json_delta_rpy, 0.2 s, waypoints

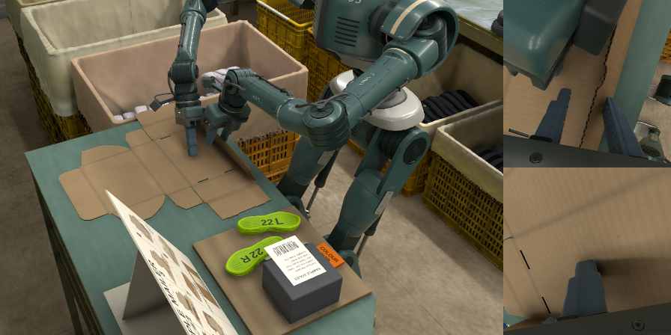R 465 -101 16, 15 46 -88, -9 -88 -48, 0. L 407 -72 56, 17 -30 -94, -98 -10 -15, 37. Base. Camera 972 1055 966, -40 -67 -62, -87 50 2

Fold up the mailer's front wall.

{"right": {"position": {"x": -4.6, "y": -1.9, "z": -13.8}, "rotation": {"roll": -0.9, "pitch": 1.0, "yaw": 0.2}}, "left": {"position": {"x": 21.3, "y": 8.2, "z": -23.2}, "rotation": {"roll": -1.5, "pitch": -5.3, "yaw": 2.1}}, "base": {"forward": 0.1, "left": 0.0, "turn_left": 0.0}}
